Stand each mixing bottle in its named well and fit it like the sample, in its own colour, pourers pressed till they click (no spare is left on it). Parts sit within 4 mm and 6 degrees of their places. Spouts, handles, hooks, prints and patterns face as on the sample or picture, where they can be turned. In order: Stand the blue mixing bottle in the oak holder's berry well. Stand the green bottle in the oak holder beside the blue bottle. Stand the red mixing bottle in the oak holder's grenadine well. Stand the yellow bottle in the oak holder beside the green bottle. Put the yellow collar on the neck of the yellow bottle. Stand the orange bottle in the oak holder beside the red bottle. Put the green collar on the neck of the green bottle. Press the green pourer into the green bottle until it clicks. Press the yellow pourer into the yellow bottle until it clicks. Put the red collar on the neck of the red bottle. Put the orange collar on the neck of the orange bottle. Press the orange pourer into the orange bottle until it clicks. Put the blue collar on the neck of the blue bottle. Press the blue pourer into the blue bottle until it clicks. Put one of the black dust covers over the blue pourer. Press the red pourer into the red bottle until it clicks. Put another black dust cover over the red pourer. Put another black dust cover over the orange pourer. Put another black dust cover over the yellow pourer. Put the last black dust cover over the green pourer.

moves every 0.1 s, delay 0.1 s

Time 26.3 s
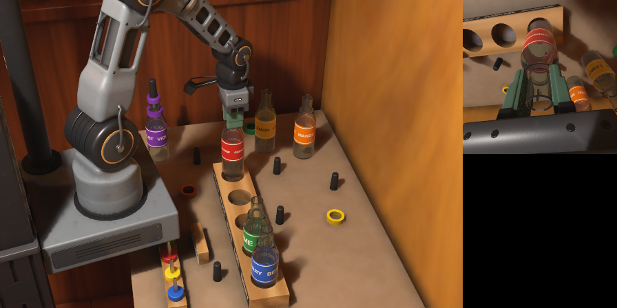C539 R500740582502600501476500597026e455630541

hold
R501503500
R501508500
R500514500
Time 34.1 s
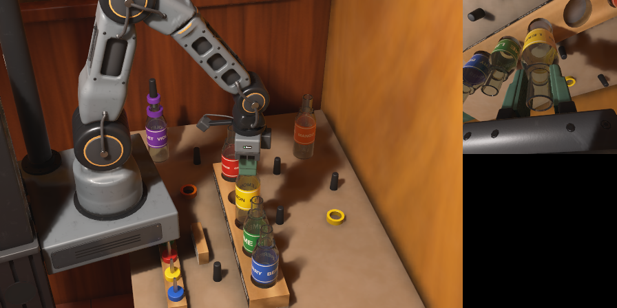C539 R509740539501600500508500600027e453627526

R500508500
R500514500
R500518501
R500520500
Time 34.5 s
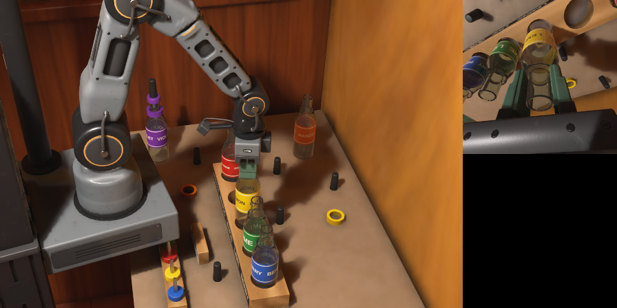C539 R509743539501600500508500600027e456628527

R500520500
R500515500
R499510500500500500523
R499505500
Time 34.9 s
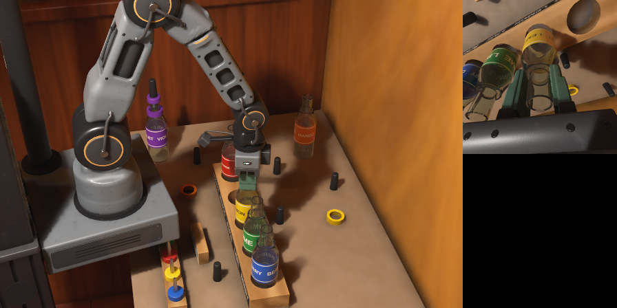C539 R509751539501600500508500600027e463630529

hold
hold
hold
hold
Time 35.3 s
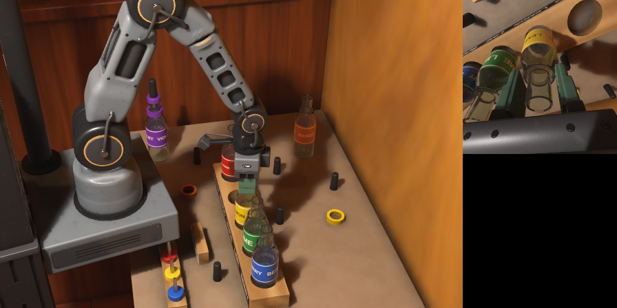C539 R509753539501600500508500600047e465631529

hold
hold
R500493500500500500514
R501484500
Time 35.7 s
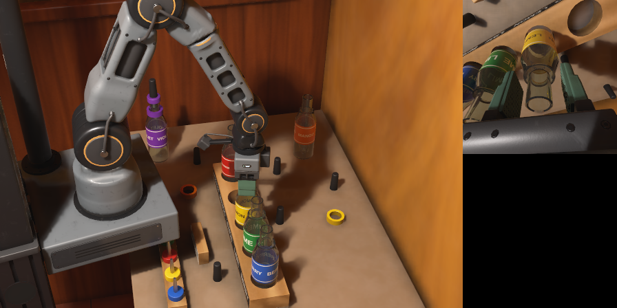C539 R509752539501600500508500600050e464631529

R503473499
R507467498
R514474498500498500500
R523487498500496500500
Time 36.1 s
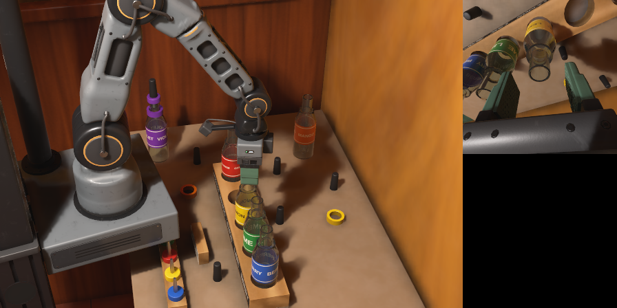C539 R512740539502600500507500600064e455628526

R533504502500495501500
R541516507500494501500
R543525512500494500500
R542529515500493499500
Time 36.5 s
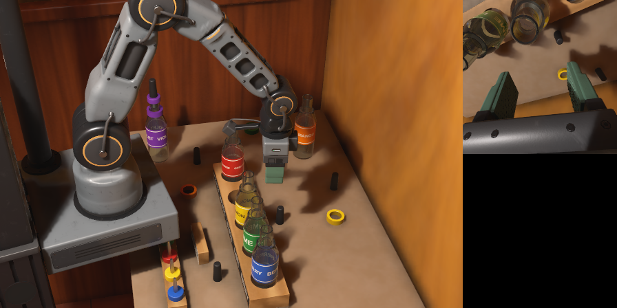C539 R528745541501600500499500600064e470634529

R541531515500493499500
R542532514500493500500
R541533513501493500500
R541534512501494499500
